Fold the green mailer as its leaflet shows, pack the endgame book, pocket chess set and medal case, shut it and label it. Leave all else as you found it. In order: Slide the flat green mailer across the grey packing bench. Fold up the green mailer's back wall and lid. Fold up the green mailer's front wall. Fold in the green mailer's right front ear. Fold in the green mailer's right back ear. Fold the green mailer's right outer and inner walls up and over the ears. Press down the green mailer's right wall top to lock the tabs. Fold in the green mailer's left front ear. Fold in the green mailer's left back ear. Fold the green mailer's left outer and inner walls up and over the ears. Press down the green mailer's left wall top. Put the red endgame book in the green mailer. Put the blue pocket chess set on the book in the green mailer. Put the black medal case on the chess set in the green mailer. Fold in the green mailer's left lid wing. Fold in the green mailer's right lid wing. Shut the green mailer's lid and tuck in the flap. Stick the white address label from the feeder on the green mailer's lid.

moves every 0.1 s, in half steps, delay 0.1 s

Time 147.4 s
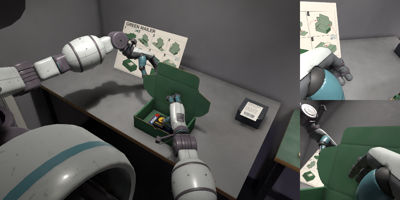C542 R522700459475559577522426564082t523508651i530610654m506610654e537682288 L507684504537579452436484425063t521483653i530399655m506400655e376645443

R499514498t496486498 L473498450498486469500t500497500i500505500m500505500
Rt496484498 L485498446496486468500t500498500i500505500m500505500
Rt496486498 L502500449490490470500t500498500i500505500m500505500
Rt496485498m499501500 L515506455485494473500t501499501i500505500m500505500e479536462
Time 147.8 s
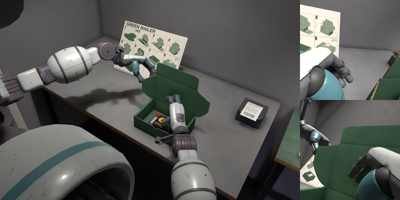C542 R522700459476559577522426563082t522507651i530610654m506609655e537683287 L503682494557570456441496419049t520474653i530405655m506405655e360653434

Rt497487498 L524506465484498476500t502499501i500505500m500505500e499534471
Rt496485498 L529506472484500478500t502499501i500505500m500505500e512534473
Rt497487498m499502499 L532508477486500482500t502497500i500505500m500505500e520532477
Rt496485498 L533504485489498487500t501496500i500505500m500505500
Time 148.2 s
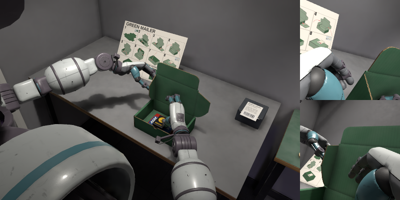C542 R522700459475559577522426564082t522507650i530610654m506610655e537683288 L507683486568554451443498418039t520471653i530411655m506412655e358661427

Rt496487498m500500499 L531506492t501496500i500505500m500505500
Rt496485498 L528504497t501496500i500506500m500505500
Rt496487498m501500500 L525504498499500498500t501502500i500506500m500505500
Rt496485498 L521504500i500506500m500505500
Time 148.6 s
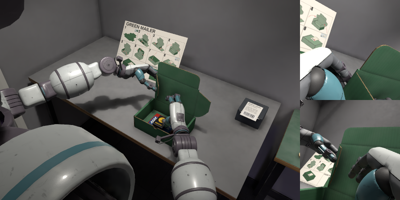C542 R522700459475559577522426564083t522507650i530610654m505610654e537682288 L513682483572547449443498418029t520467653i530417655m506418655e363664426

Rt496487498 L513504502i500506500m500505500
Rt496485498 L509502501i500506500m500505500
Rt496487498 Li500506500m500505500
Rt496485498 L504500499i500506500m500505500
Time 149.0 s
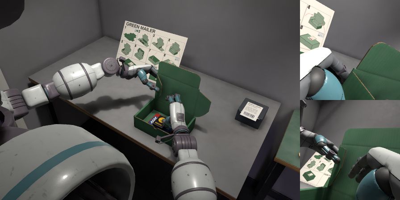C542 R522700459475559577522426564083t522507650i530610654m506610654e537682288 L516683483572547449443498418026t521471653i530425655m506424655e366664426

Rt496487498 L501500497i500501500m500505500
Rt496485498 L501502496m500505500
Rt496487498 L500502494m500502500
Rt495485498 L499502492t502486498i500510497m500503498
